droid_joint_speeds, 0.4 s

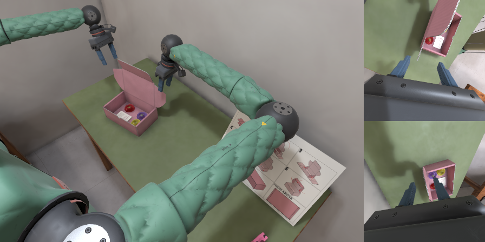R joints 85 23 -88 95 -86 82 -14, 761 84 233, -12 18 -98, -99 8 13, 46. L joints 90 64 -93 96 110 -82 -56, 774 415 257, -12 -34 -93, -99 -5 14, 70. Torso joints 739. Base. Camera 90 -420 959, 55 34 -76, 51 -86 -2

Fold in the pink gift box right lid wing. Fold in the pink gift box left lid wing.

[0.00, 0.00, 0.00, 0.01, 0.00, 0.00, 0.01, 0.58, -0.04, -0.05, -0.05, -0.09, 0.03, 0.02, -0.29, 0.42, -0.001, 0.000, 0.000, 0.002]
